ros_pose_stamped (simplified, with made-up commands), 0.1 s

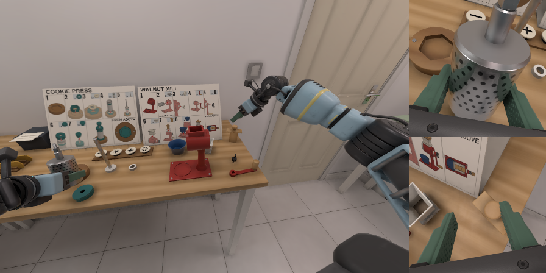R 704 -374 153, 54 28 -79, 46 -89 0, 52. L 619 273 97, 81 -13 -57, -15 -99 0, 58. Base. Camera 203 -30 436, 78 -28 -55, -34 -94 0
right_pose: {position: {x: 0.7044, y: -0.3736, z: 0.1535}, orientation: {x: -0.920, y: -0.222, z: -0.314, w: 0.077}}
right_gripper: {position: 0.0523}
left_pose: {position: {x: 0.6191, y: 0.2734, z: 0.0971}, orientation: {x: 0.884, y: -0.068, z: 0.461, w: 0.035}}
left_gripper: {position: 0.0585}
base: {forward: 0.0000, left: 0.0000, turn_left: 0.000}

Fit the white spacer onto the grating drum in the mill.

right_pose: {position: {x: 0.7011, y: -0.3244, z: 0.1762}, orientation: {x: -0.942, y: -0.196, z: -0.269, w: 0.047}}
left_pose: {position: {x: 0.6191, y: 0.2738, z: 0.0971}, orientation: {x: 0.884, y: -0.068, z: 0.461, w: 0.036}}
left_gripper: {position: 0.0487}
